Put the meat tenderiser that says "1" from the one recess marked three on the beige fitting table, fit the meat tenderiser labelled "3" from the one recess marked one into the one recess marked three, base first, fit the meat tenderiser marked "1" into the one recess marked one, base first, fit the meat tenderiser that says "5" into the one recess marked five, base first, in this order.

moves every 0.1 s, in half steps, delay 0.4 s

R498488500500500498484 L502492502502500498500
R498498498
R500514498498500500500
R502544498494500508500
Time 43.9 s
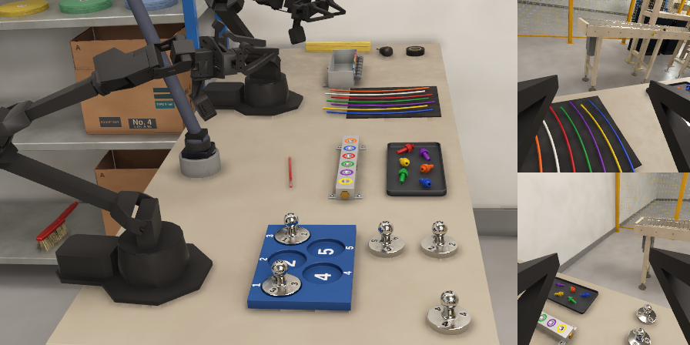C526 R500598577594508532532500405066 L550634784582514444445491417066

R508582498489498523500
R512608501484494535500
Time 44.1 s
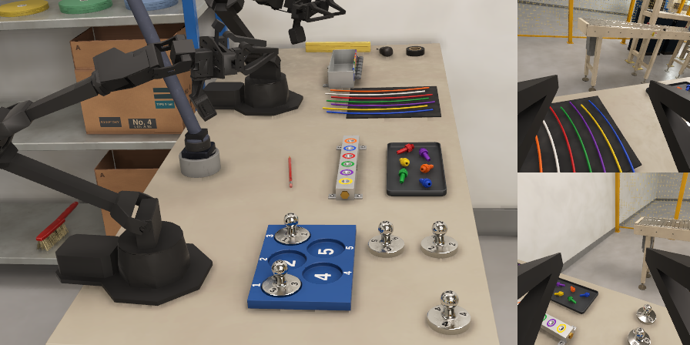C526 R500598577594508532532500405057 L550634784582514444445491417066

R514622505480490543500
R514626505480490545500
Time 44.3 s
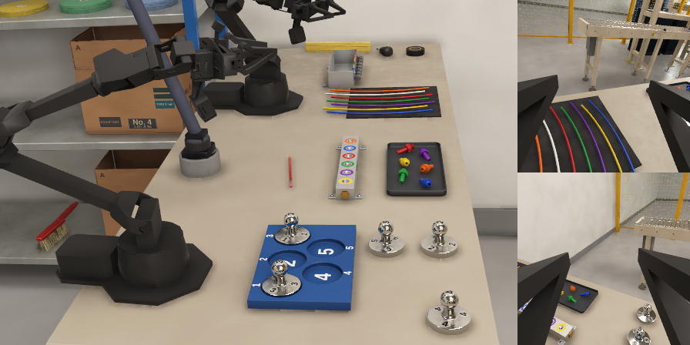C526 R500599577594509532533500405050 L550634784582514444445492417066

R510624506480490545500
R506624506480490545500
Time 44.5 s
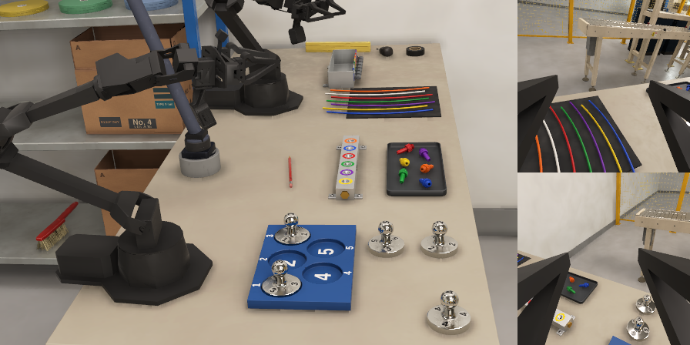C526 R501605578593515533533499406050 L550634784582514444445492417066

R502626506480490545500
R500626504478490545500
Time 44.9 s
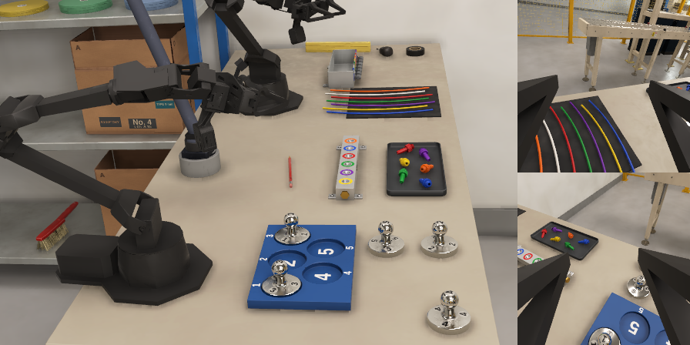C526 R503625578585541534538498408050 L550634784582514444445492417066

R502620504480490543500
R502620502480492541500
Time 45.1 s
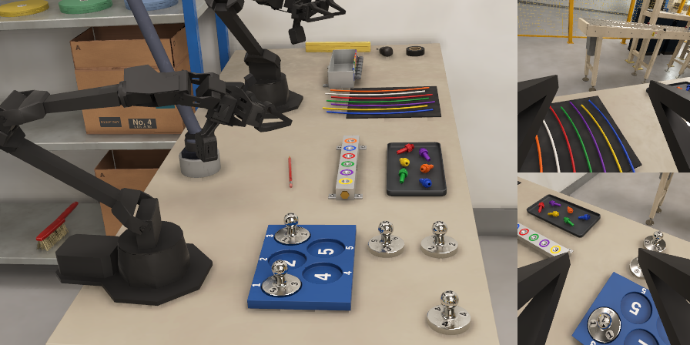C526 R503635578578553534541498409050 L550634784582514444445492417066

R502618502482492539500
R500602502483494531500
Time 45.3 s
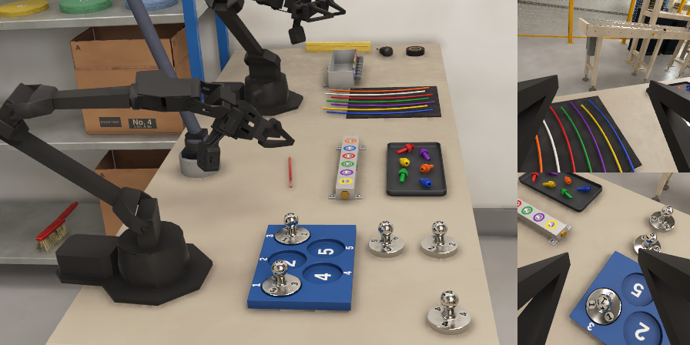C526 R503645578570564532544498410050 L550634784582514444445492417066

R502580502489494521500
R502554502
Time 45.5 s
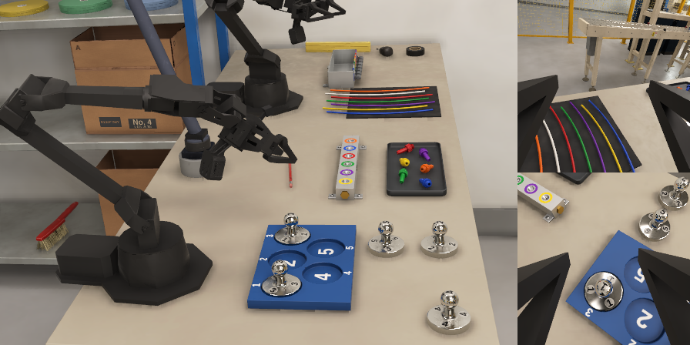C526 R504655579561574530546498411050 L550634784582514444445492417066

R502530502498498504500
hold
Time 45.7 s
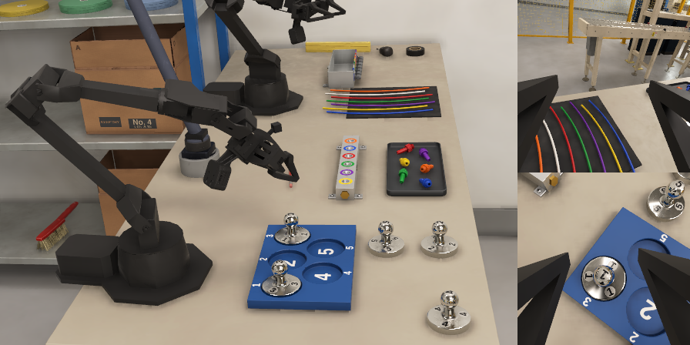C526 R504664579551581527548499412050 L550634784582514444445492417066

hold
R502500504
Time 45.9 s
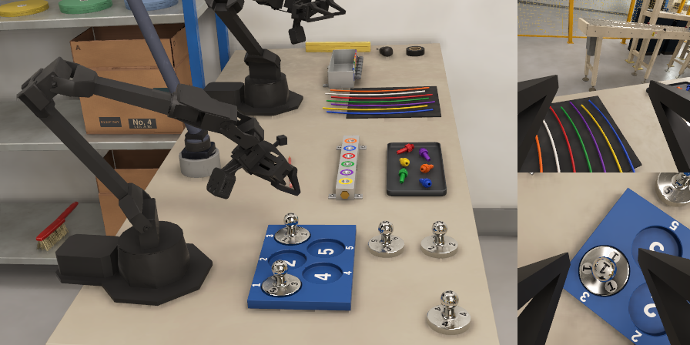C526 R503671579546585526549499413050 L550634784582514444445492417066

R504514506
R506532508500500500500
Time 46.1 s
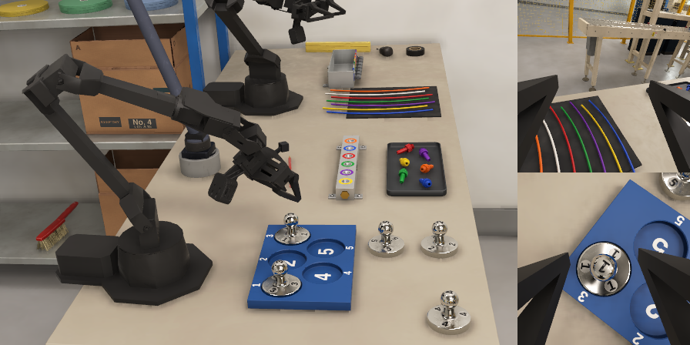C526 R503673579545586525550500413050 L550634784582514444445492417066

R508550508500500502500
R508560508500500504500
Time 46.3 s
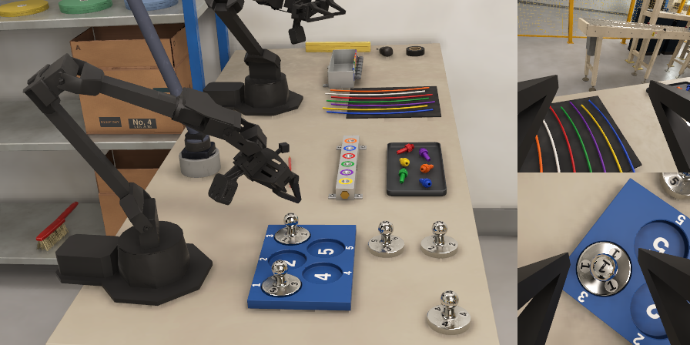C526 R503673579545586525549500413050 L550634784582514444445492417066

R508562506
R508556504500500502500
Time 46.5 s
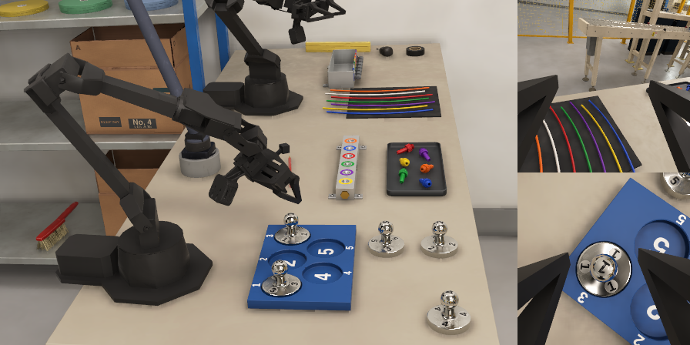C526 R504674579545586525549500413050 L550634784582514444445492417066

R506546502
R504534502
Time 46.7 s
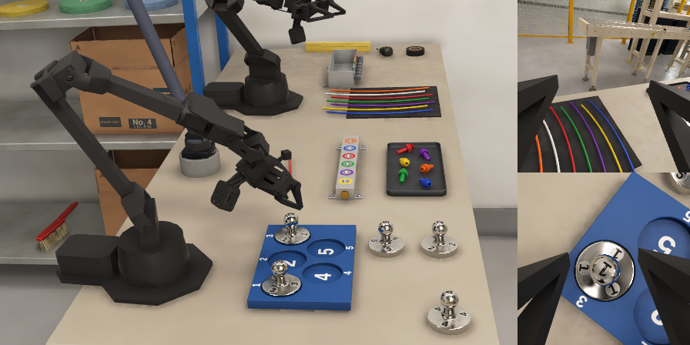C526 R504679579544586525549500413050 L550634784582514444445492417066

hold
R502510500
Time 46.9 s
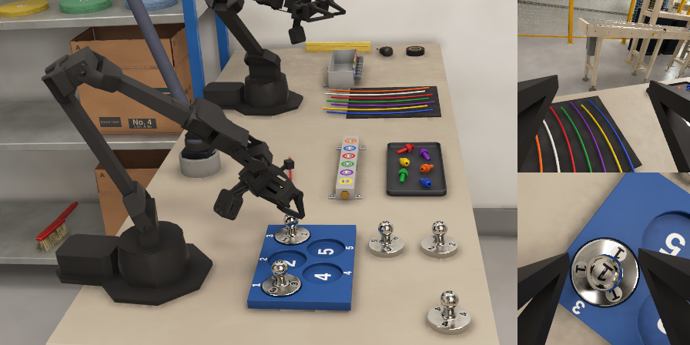C526 R505684579543587525550501413050 L550634784582514444445492417066

hold
R502500500500500500460
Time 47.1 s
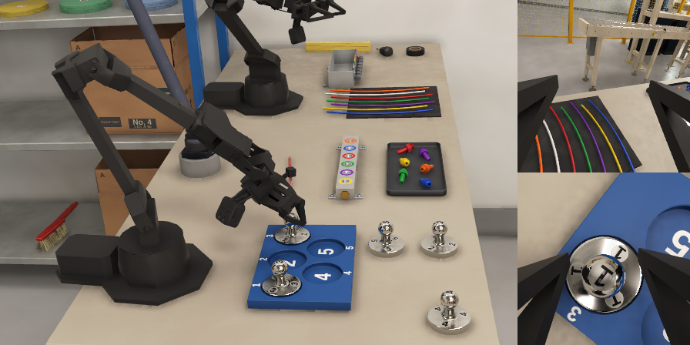C526 R505687580542587525550501413050 L550634784582514444445492417066

R502500500500500500460
R502498500500500500460
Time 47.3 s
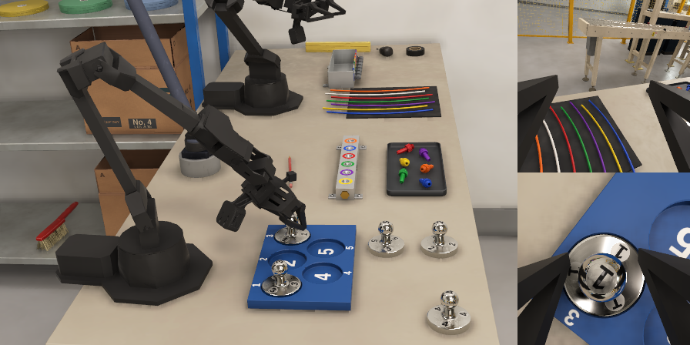C526 R505689580542587525549501413050 L550634784582514444445492417066

R502498500500500498461
hold
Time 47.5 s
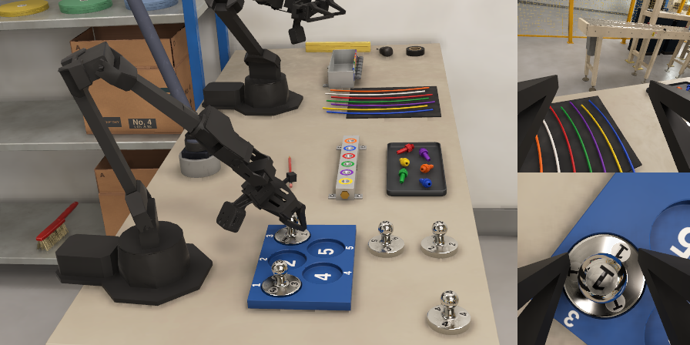C526 R505689580542587525549501413050 L550634784582514444445492417066

hold
hold
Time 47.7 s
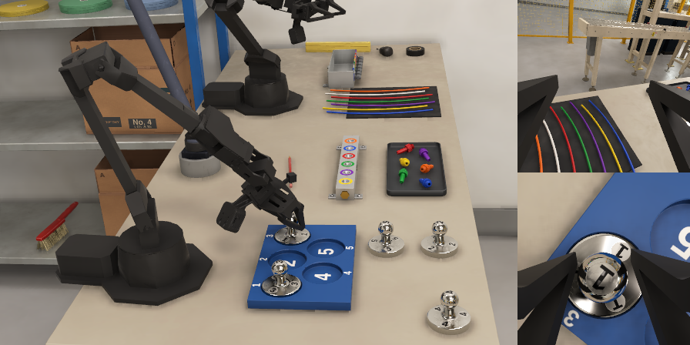C526 R505690580542587525549501413035 L550634784582514444445492417066

hold
R516464505500500494500
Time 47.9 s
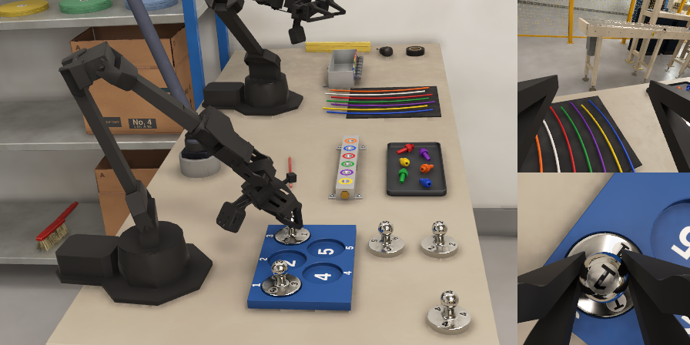C526 R505690580542587525550501413026 L550634784582514444445492417066

R530434505502500490500
R546414492501502488500
R563408473501504484500
R579424442499514488500
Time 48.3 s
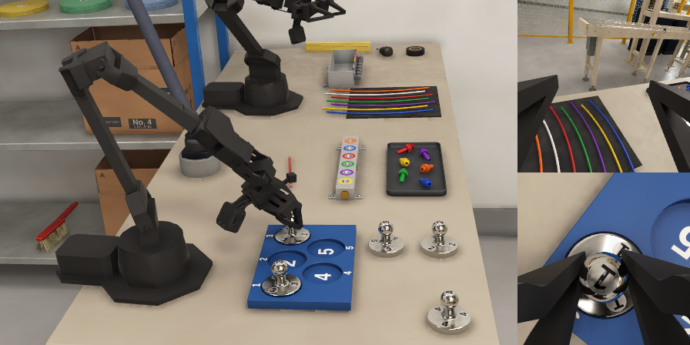C526 R505690580542587525549501413026 L550634784582514444445492417066

R592440418500524490500
R606452403500530492500
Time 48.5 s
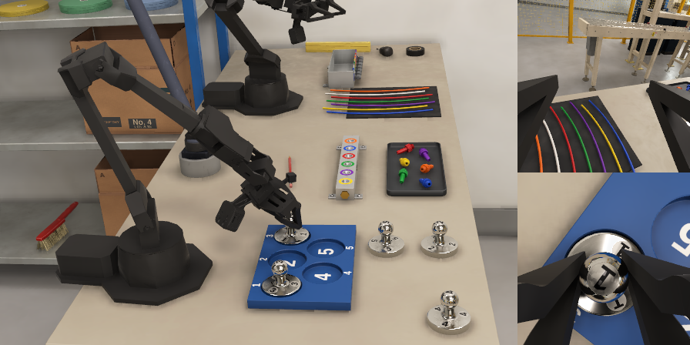C526 R505689580541588525549502413026 L550634784582514444445492417066

R611460395502534492500
R617464391500536492500
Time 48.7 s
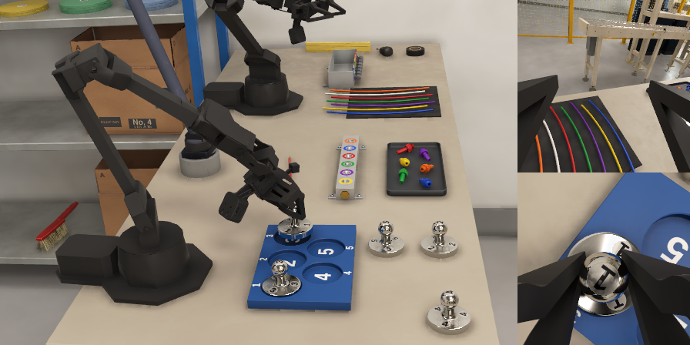C526 R507683579542587525549501413026 L550634784582514444445492417066

R623466388500536490500
R623472388500536490500
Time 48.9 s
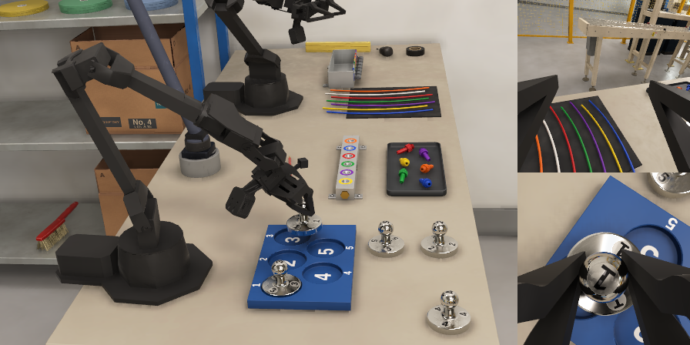C526 R513680574544587523545501411026 L550634784582514444445492417066

R621476390500536490500
R613486393498536490500
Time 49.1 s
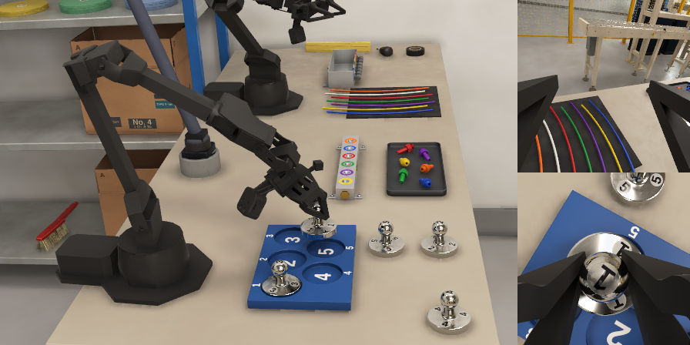C526 R520678566545587519537501407026 L550634784582514444445492417066

R605498399498534490500
R584514420498524490500
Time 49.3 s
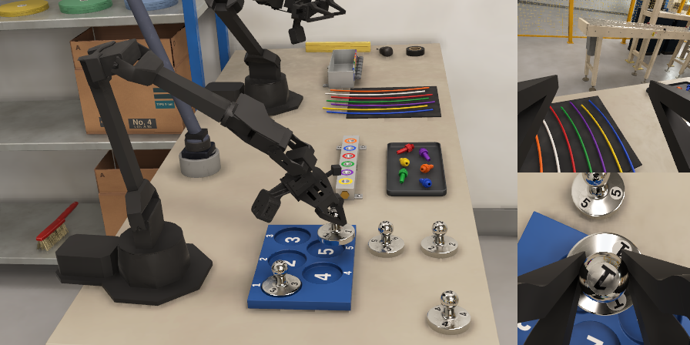C526 R527678557547587514528501404026 L550634784582514444445492417066

R566526445498516490500
R543530470
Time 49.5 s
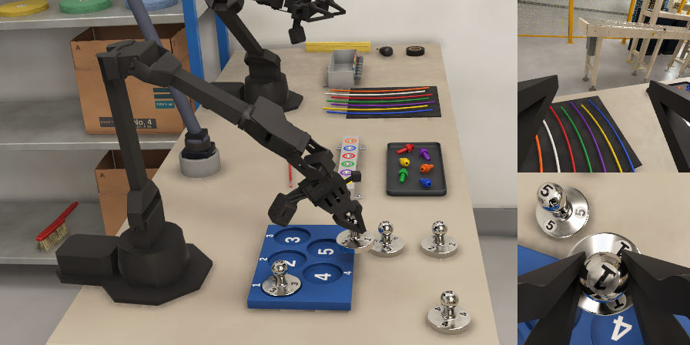C526 R535678549548587510519502402026 L550634784582514444445492417066

R529526487498504492500
R520518493
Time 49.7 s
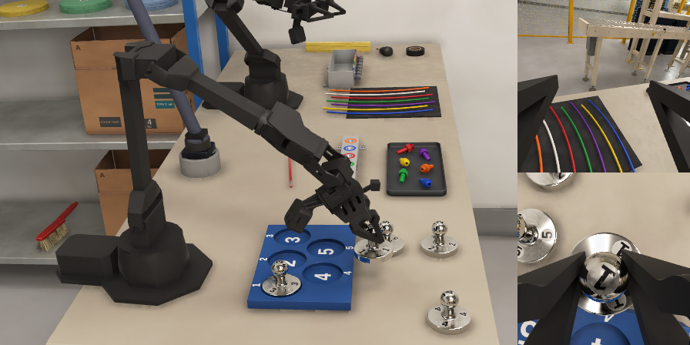C526 R542680542549587506509501400026 L550634784582514444445492417066

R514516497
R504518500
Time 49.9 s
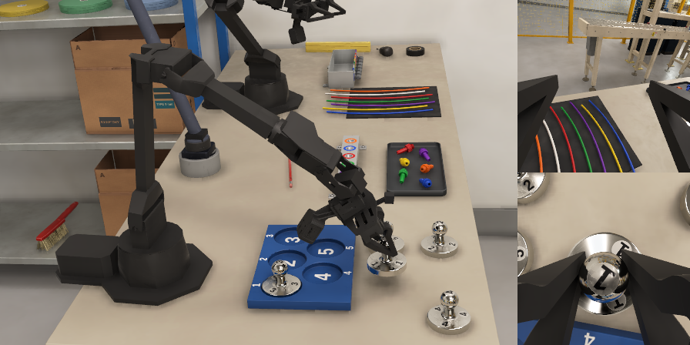C526 R546684537549587503504501400026 L550634784582514444445492417066

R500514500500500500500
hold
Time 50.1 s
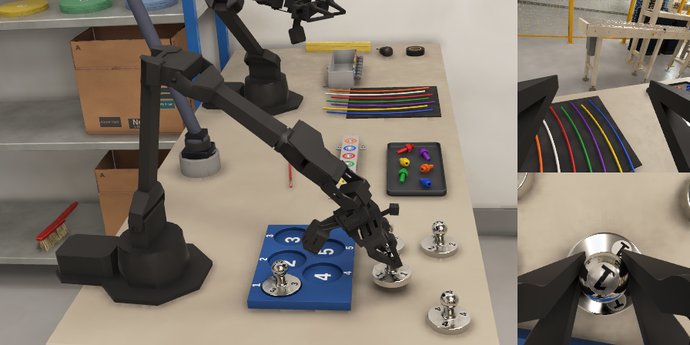C526 R548688536549587502503501400026 L550634784582514444445492417066

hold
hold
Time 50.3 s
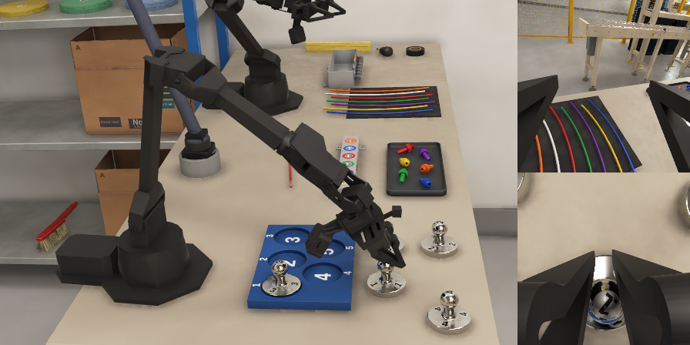C526 R549689535551586501502500400009 L550634784582514444445492417066

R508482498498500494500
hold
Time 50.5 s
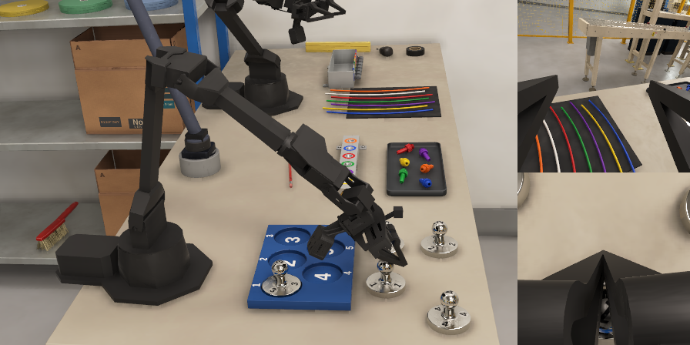C526 R550689535553585501502500400000 L550634784582514444445492417066

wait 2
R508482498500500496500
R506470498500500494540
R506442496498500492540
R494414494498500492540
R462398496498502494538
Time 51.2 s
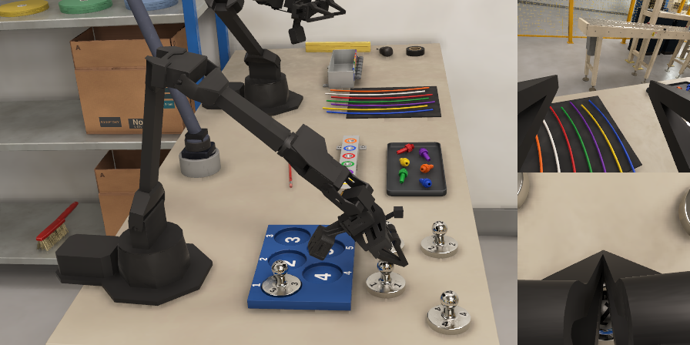C526 R551689535553585501502500400000 L550634784582514444445492417066

R428402495500502496500
R394424495500500498500
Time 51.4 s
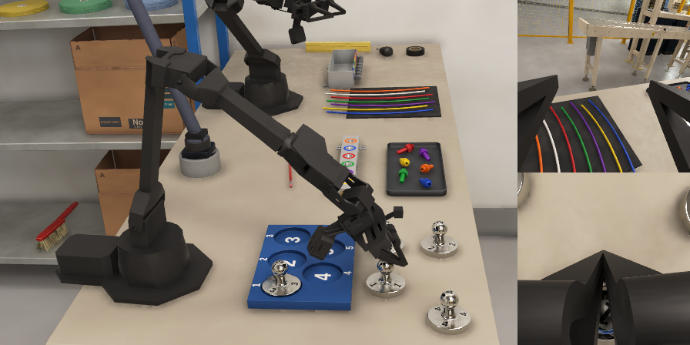C526 R550689535553585501502500400003 L550634784582514444445492417066

R376446494500500500500
R368460494500500500500
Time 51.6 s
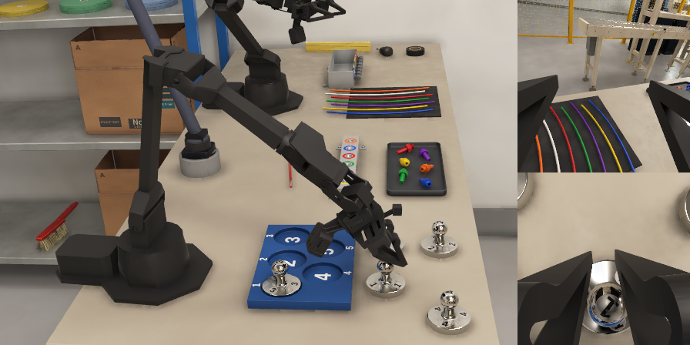C526 R550686536553585501502500400021 L550634784582514444445492417066

R364472496500500500500
R360482498500500500500
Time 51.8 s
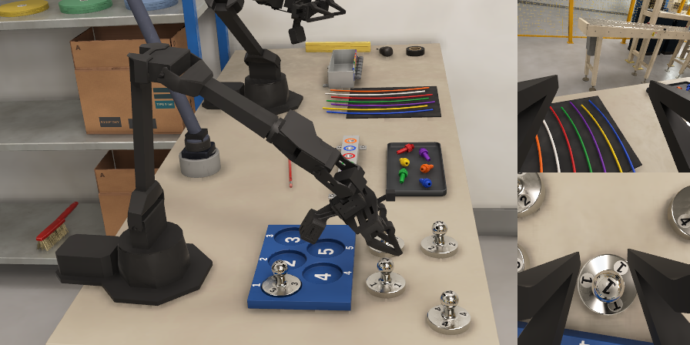C526 R546679536553585501502500400039 L550634784582514444445492417066

R360492498500500500500
R366500500500502500500
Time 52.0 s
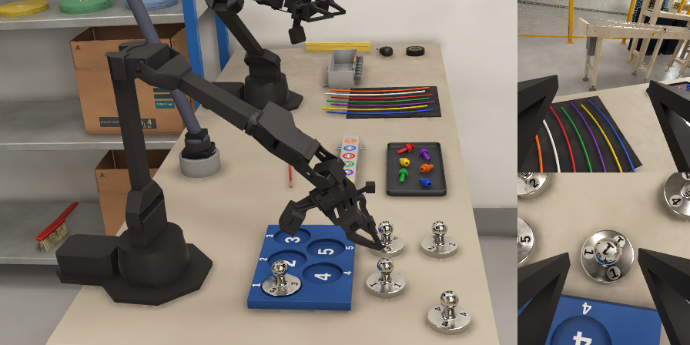C526 R536675536552585502502501400050 L550634784582514444445492417066

R380508500502502500500
R402514501502502500500
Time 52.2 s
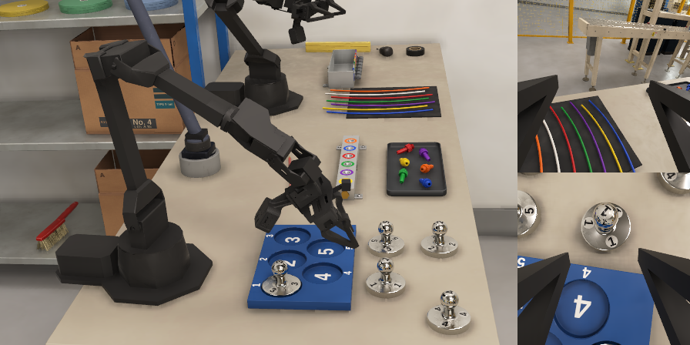C526 R526674535551586502503501400050 L550634784582514444445492417066

R430514499
R460508500
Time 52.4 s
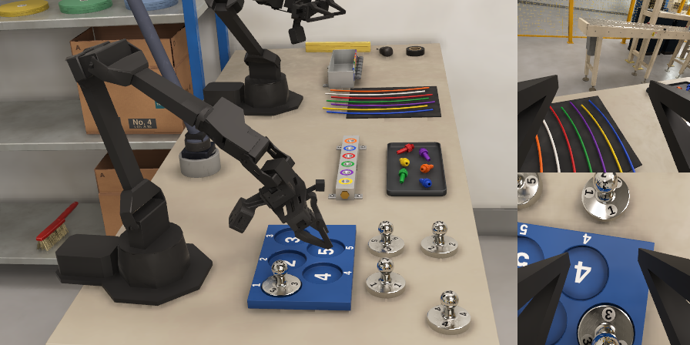C526 R514673536551586502503501400050 L550634784582514444445492417066

R482502501
hold
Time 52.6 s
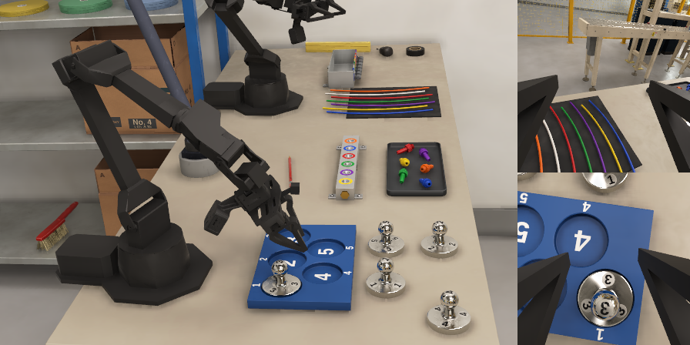C526 R504674536550587502503501400050 L550634784582514444445492417066

hold
R506514498
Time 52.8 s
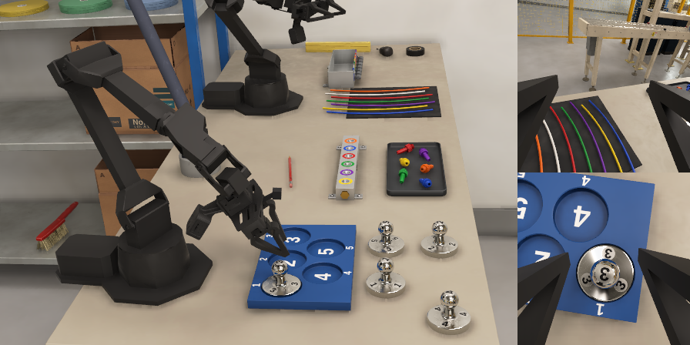C526 R497676536549587503503502400050 L550634784582514444445492417066

R514532495
R518552495
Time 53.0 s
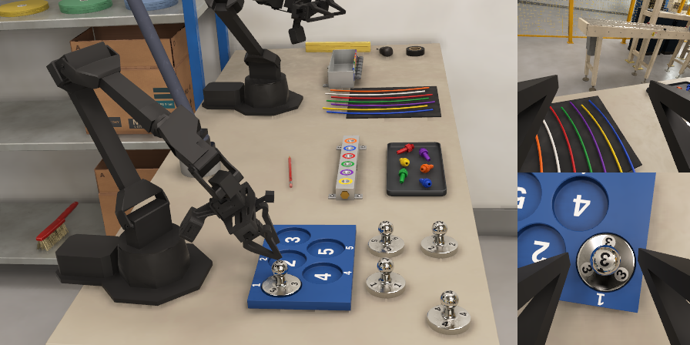C526 R495677536549587503503502400050 L550634784582514444445492417066

R520562499500498498500
R516556501
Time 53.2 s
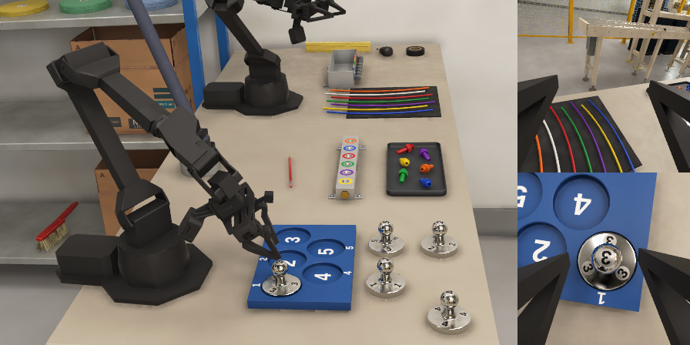C526 R495677536549587503503502400050 L550634784582514444445492417066

R512544501
R506526502
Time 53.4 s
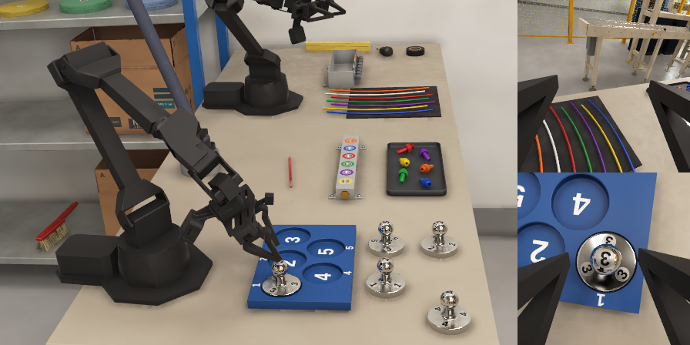C526 R495678536550587503503502400050 L550634784582514444445492417066

hold
hold
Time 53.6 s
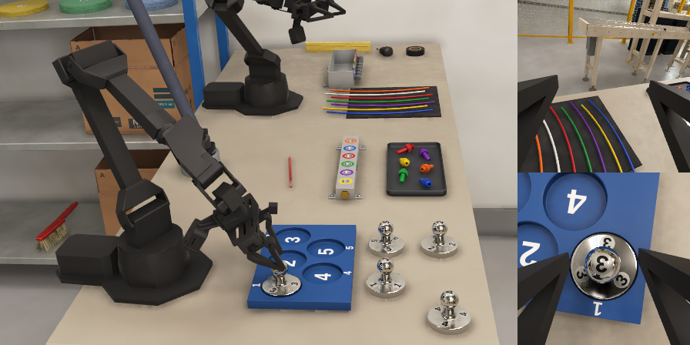C526 R497683535550587503503502400050 L550634784582514444445492417066

hold
R500504502498500500500
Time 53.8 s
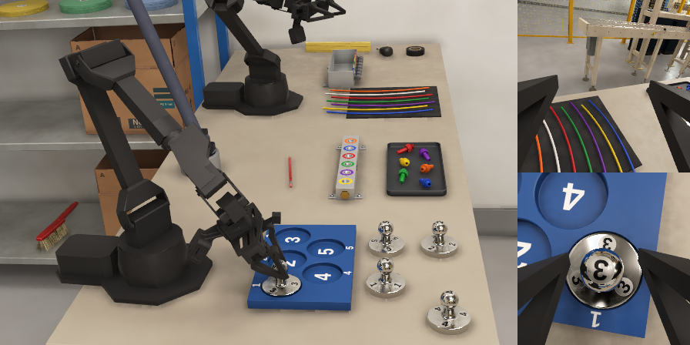C526 R498687535550586503504502400050 L550634784582514444445492417066

R496510500498500500460
R496510502498500500460
